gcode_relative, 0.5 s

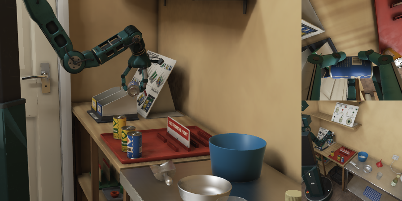R 462 -248 170, -2 5 -100, -100 -4 2, 50, tips 0 -24 150, 21 12 151, -45 26 153. Base. Camera -1314 -1400 587, 83 51 -22, 52 -85 1

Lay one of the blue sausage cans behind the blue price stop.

G91 G1 X88.1 Y88.4 Z9.5 A-0.9 B-0.5 C14.6 S35.6
M100 (index) 0.0 1.0 0.0
M100 (middle) 0.0 1.0 -0.6
